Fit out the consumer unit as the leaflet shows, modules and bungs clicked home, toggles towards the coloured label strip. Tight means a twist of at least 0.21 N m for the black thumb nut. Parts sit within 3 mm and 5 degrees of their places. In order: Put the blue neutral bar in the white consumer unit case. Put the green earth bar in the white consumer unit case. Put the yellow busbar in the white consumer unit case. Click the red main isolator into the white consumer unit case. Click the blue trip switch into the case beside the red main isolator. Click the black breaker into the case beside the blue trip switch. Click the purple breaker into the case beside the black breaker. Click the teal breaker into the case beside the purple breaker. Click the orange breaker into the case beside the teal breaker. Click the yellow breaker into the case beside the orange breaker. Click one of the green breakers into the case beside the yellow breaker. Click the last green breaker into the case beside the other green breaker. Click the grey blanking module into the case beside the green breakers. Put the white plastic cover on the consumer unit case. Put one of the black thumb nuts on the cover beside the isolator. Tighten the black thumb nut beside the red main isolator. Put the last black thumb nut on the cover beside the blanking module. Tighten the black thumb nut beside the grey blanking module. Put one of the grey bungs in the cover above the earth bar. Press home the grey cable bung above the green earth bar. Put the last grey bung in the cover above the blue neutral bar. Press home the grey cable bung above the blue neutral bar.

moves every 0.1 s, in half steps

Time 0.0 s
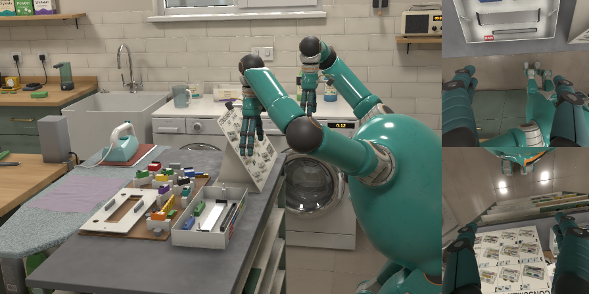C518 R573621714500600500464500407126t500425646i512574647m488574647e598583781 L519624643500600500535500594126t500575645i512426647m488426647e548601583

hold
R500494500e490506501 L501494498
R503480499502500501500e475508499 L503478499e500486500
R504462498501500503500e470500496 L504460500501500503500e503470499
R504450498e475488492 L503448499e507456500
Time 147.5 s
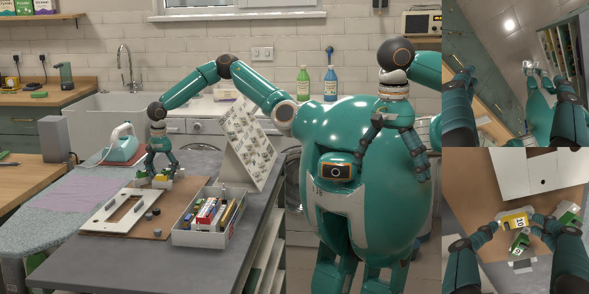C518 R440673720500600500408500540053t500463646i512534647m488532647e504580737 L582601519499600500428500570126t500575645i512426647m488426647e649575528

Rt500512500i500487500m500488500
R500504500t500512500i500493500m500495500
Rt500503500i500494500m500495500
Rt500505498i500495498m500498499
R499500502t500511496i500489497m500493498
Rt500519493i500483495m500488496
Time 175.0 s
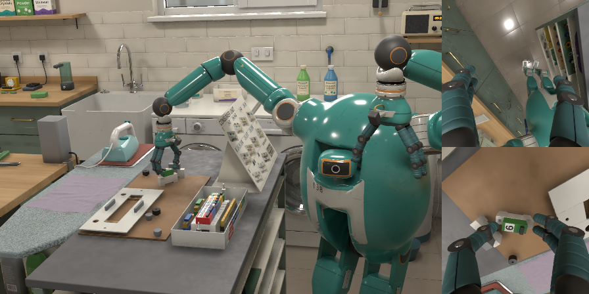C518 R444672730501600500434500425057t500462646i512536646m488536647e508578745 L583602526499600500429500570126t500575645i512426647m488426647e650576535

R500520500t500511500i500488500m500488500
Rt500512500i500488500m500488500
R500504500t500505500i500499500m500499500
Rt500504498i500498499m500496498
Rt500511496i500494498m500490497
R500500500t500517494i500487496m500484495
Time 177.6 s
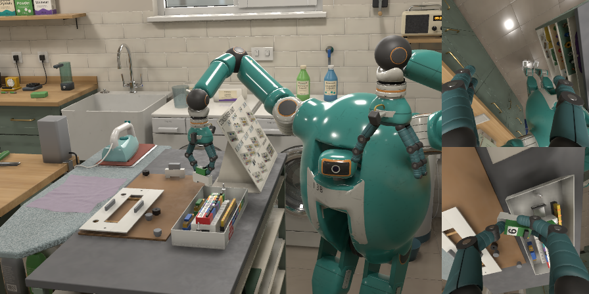C518 R479656682500600500589500455027t500476645i512510643m488530647e511576746 L583602526499600500429500570126t500575645i512426647m488426647e650576535

R572526441500434500500
R551544459498448499500
R529552476498464499500
R513544489500480500500
R505528496
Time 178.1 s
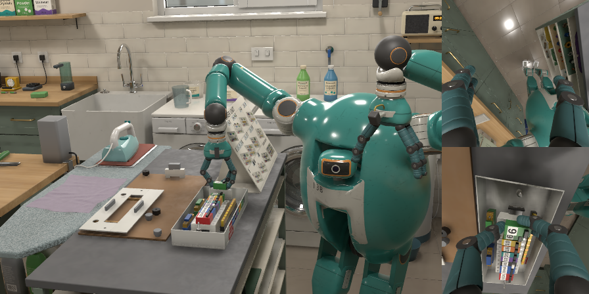C518 R491667672500600500600500496027t500476645i512510643m488530647e501584742 L583602526499600500429500570126t500575645i512426647m488426647e650576535

R500514500
hold
R500500500
hold
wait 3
R498500499499500497500
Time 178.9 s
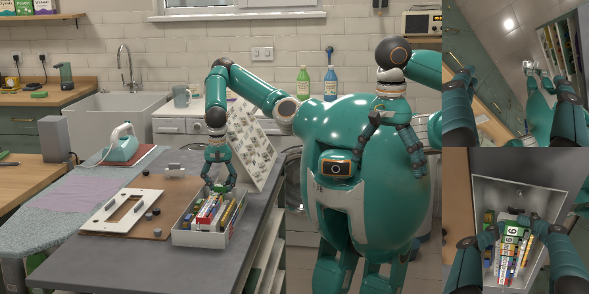C518 R491669672500600500600500496027t500476645i512510643m488530647e500584742 L583602526499600500429500570126t500575645i512426647m488426647e650576535

R496502495
R494504491499500497500
R495504490
R495504490499498497500
R495504492
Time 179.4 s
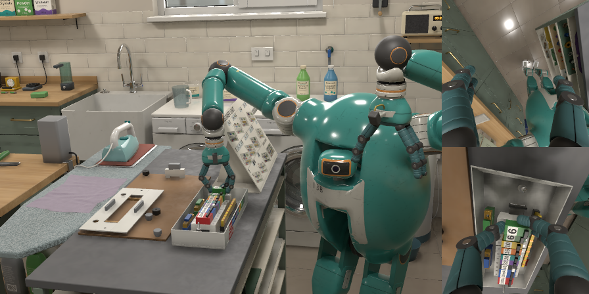C518 R490670670503600499600497497027t500476645i512510643m488530647e498587740 L583602526499600500429500570126t500575645i512426647m488426647e650576535

R495506492501500498500
R497506493501500498500
R498508496
R500508500
R500508500
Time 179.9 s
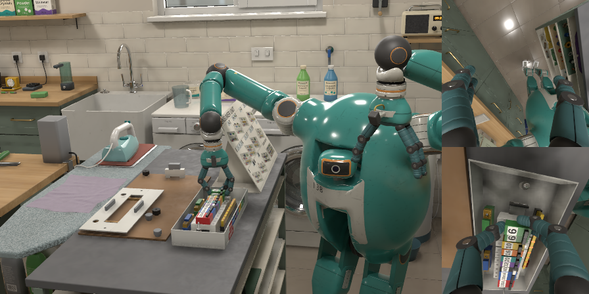C518 R489672669503600500600497497027t500476645i512510643m488530647e496589739 L583602526499600500429500570126t500575645i512426647m488426647e650576535

R500510500
R500512500
R502514501502500501500
R501516503501500503500
R501518503501500503500
